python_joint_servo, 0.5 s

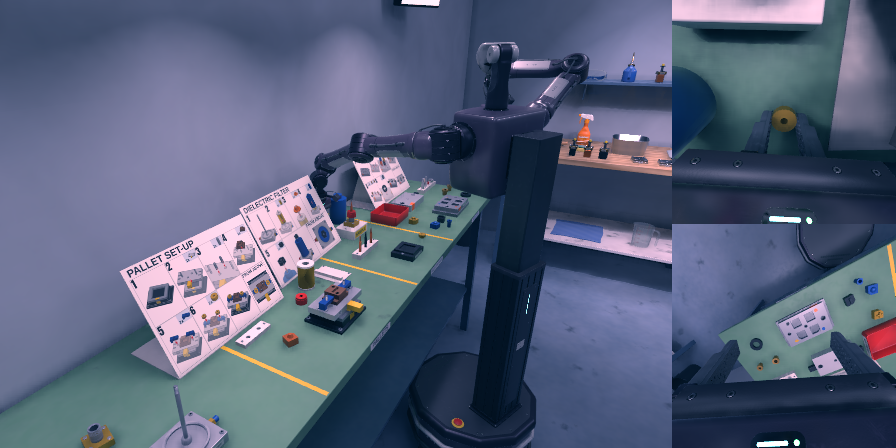R joints 15 130 3 121 -84 44 119, 334 -389 379, 0 0 -100, 0 100 0, 110. L joints 83 22 -124 35 -62 25 130, 631 329 21, 0 0 -100, -32 95 0, 29. Torso joints 835. Base. Camera -810 1290 766, 74 -54 -39, -59 -80 -2
right.servo_j([0.260, 2.276, 0.058, 2.119, -1.471, 0.763, 2.085])
right.gripper.move(0.110)
left.servo_j([1.456, 0.380, -2.166, 0.605, -1.075, 0.440, 2.269])
left.gripper.move(0.029)
torso.move(0.835)
base.move(0.000, 0.000, 0.000)

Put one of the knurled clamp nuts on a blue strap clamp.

right.servo_j([0.264, 2.275, 0.057, 2.120, -1.472, 0.763, 2.085])
left.servo_j([1.528, 0.456, -2.107, 0.770, -1.128, 0.358, 2.304])
left.gripper.move(0.015)
